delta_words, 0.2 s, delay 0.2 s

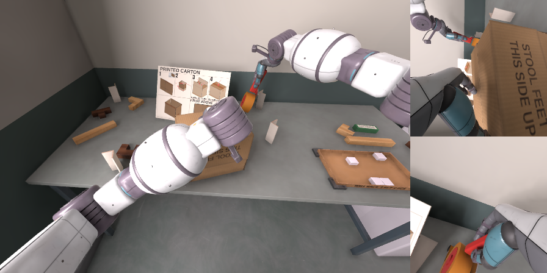R 270 390 843, -16 99 4, 24 0 97, 17, tips 21 38 153, 30 76 154, 5 76 153. L -26 378 466, -66 64 39, -51 1 -86, 68, tips 20 2 153, 22 -118 154, 9 -54 93. Base. Head -7 43. Camera 1416, 0 68 74, 100 0 0

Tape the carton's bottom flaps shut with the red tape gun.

R up 92 away 2 tipaway 0 close 17t505537485i499478492m501489496 L down 13 away 2 tipright 1 close 15t521494501i505500501m500500500 B500500500
